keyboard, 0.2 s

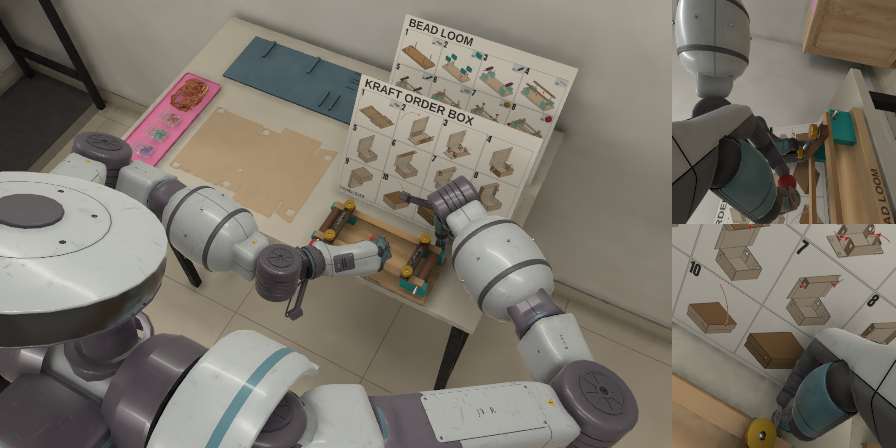R 192 1230 713, -12 97 -22, 48 25 84, 0, tips 21 45 154, 24 70 155, 9 55 93. L 26 1135 652, 31 63 71, -94 29 15, 7, tips 24 -39 153, 23 -77 155, 9 -56 78. Base. Camera 2068, -4 85 53, 100 5 0

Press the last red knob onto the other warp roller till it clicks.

L> d31 f2 s42 i5 e5 j4 x7 thumb 0 -2 -2 index 1 3 -2
